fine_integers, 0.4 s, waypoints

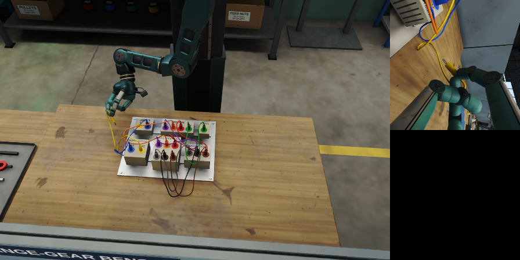R 154 -351 963, 87 -40 -29, -6 -66 75, 16, tips 0 30 106, 10 6 149, -6 4 147. Base. Camera 988 -69 1866, -63 3 -77, 5 100 0
15352,-35080,96339,20061,4663,12096,1583,0,2980,10606,1008,582,14902,-624,360,14727,0,0,0

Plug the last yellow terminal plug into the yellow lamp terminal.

15537,-32956,96806,16664,12210,12521,87,0,2970,10613,468,259,14585,18,52,14314,3,0,0
